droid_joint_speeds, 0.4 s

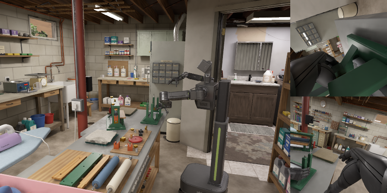R joints 138 82 -122 112 -69 44 -158, 502 -274 325, 13 52 -84, 95 18 26, 81, tips 13 -10 103, 18 89 104, 3 90 105, -11 90 102, -24 88 86. L joints 84 19 -115 99 -6 -52 31, 593 -36 74, 90 18 -41, -19 98 3, 23, tips 13 -22 105, 17 -59 105, 3 -56 105, -11 -51 102, -23 -54 92. Torso joints 677. Base. Camera -323 1961 667, 46 -87 -20, -88 -47 2

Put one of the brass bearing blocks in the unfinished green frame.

[0.00, 0.00, 0.00, 0.00, 0.00, 0.00, 0.00, 0.00, 0.000, 0.000, 0.000, 0.000, 0.000, 0.000, 0.000, 0.000, 0.000, 0.000, 0.000, 0.000, 0.000, 0.000, 0.000, 0.00, 0.00, 0.00, 0.00, 0.00, 0.00, 0.00, 0.69, -0.008, 0.056, 0.018, 0.000, -0.036, 0.008, 0.000, -0.020, 0.006, 0.000, -0.005, 0.000, 0.000, -0.004, 0.000, 0.000, 0.000, 0.000, 0.000]
